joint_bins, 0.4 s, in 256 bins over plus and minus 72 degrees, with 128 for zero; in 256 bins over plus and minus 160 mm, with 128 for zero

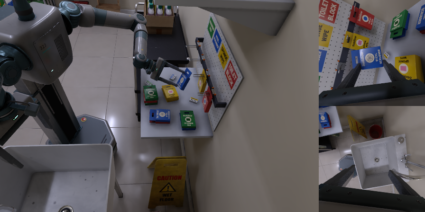R joints 2 114 21 118 -58 97 -146, 387 -463 406, 0 0 -100, 0 -100 0, 128. L joints 63 48 -87 120 -6 -78 27, 720 257 149, 94 11 -33, -24 -46 -86, 83. Torso joints 766. Base. Camera 803 -638 974, -13 61 -78, 96 28 7

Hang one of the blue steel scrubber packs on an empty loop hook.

128 128 128 128 128 128 128 255 127 140 120 126 96 137 116 160 128 128 128 128
